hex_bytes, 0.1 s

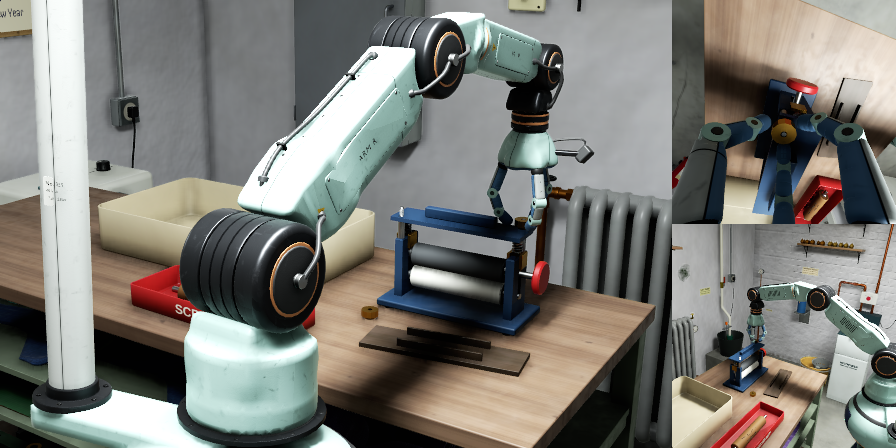R 311 458 1477, 0 100 -1, -73 -1 -68, 35, tips 0 -26 146, 22 13 146, -22 12 147. Base. Camera 638, 0 30 95, 100 0 0

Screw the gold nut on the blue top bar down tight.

800800800800800800C02800800800800800800800800800800800800
